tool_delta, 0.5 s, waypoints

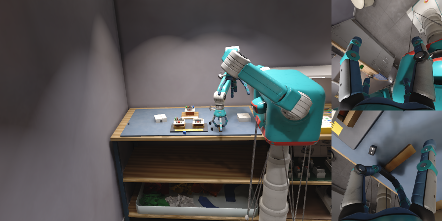R 327 808 1680, 1 100 -1, 99 -1 -10, 37, tips 0 -25 122, 91 0 113, 0 25 122, -90 0 114. L 319 438 1281, -6 87 -49, 10 50 86, 126, tips 0 73 123, 73 0 123, 0 -73 123, -73 0 123. Base. Camera 864, -3 37 93, 100 7 0

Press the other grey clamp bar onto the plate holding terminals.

R509402436500500499485t500536474i494500504m500452455r510500506 L500500500 B500500500
